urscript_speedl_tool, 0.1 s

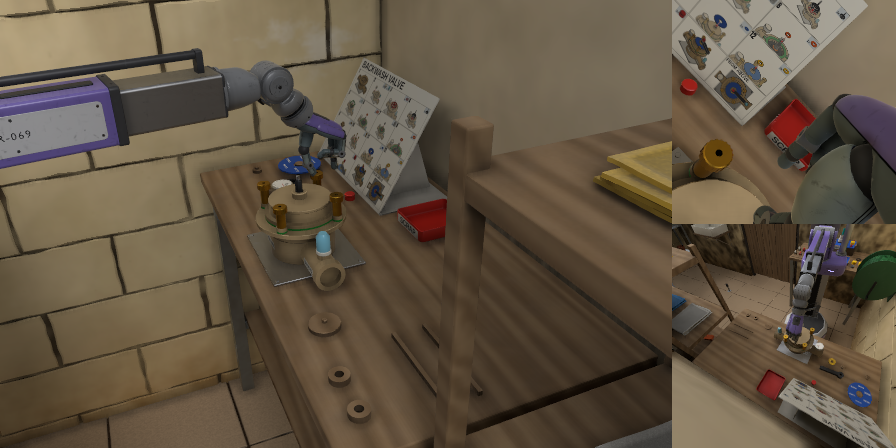R -46 510 1157, -1 100 0, 85 1 53, 19, tips 15 21 122, 15 73 123, 6 36 87, -8 31 78, -18 32 70. Base. Camera 694, -2 49 87, 100 4 0

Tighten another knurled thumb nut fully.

speedl(in_tool([-0.165, -0.074, 0.022, -0.03, 0.00, -1.43]), a=5)
rq_move(202)
set_thumb([0.000, 0.000, 0.000])
set_index([0.000, 0.000, 0.000])
set_middle([0.000, 0.000, 0.000])
set_ring([0.000, 0.000, 0.000])
set_little([0.000, 0.000, 0.000])
set_base([0.000, 0.000, 0.00])
